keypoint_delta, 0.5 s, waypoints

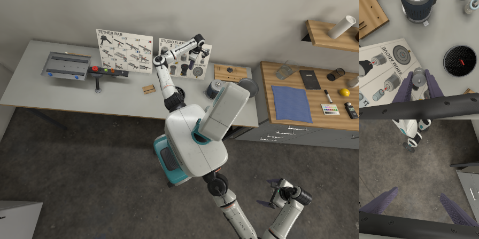R 621 964 -66, 0 100 0, 61 0 79, 128. L 226 1047 861, -1 100 0, -42 0 -91, 35. Base. Camera 1218, 12 93 35, 99 -12 0

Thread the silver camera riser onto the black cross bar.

R499500500501500500501499500 L499499499504500510495500492 B358486610
